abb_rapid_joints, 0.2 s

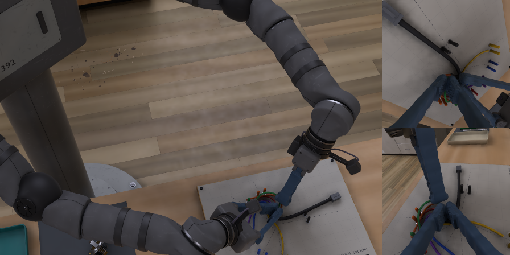R joints 58 -5 -46 41 -113 64 -81, 686 191 26, 15 84 -51, 98 -18 0, 0. L joints 81 34 -90 51 -90 88 -4, 680 232 31, 0 -48 -88, 18 -86 47, 0. Camera 934 -303 1160, -40 39 -83, 71 71 -1
T_ROB_R: MoveAbsJ [57.7,-5.5,-45.5,41.3,-112.7,64.2,-81.2], vmax, fine, tool0;
T_ROB_R: g_MoveTo 0.0;
T_ROB_L: MoveAbsJ [81.2,33.8,-90.5,50.8,-89.7,88.3,-4.5], vmax, fine, tool0;
T_ROB_L: g_MoveTo 0.0;

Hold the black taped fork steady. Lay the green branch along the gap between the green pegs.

T_ROB_R: MoveAbsJ [57.7,-5.6,-45.5,40.8,-112.6,64.2,-81.4], vmax, fine, tool0;
T_ROB_R: g_MoveTo 0.3;
T_ROB_L: MoveAbsJ [79.4,30.9,-88.7,40.6,-84.9,94.3,-16.7], vmax, fine, tool0;
